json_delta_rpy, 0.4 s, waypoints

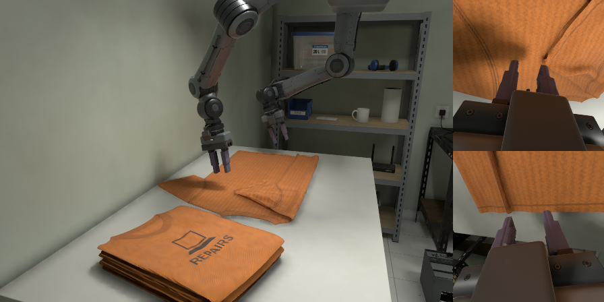R 278 -269 86, -36 0 -93, 93 0 -36, 44. L 386 211 78, -21 3 -98, -97 10 21, 31. Base. Camera -10 1310 459, 31 -91 -26, -94 -33 1

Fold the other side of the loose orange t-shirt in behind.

{"right": {"position": {"x": 82.2, "y": -0.6, "z": 17.7}, "rotation": {"roll": -0.1, "pitch": -9.2, "yaw": 0.2}}, "left": {"position": {"x": 63.4, "y": -15.0, "z": 31.2}, "rotation": {"roll": 7.8, "pitch": -12.2, "yaw": -11.7}, "grip": 0.35}, "base": {"forward": 0.0, "left": 0.1, "turn_left": 0.0}}
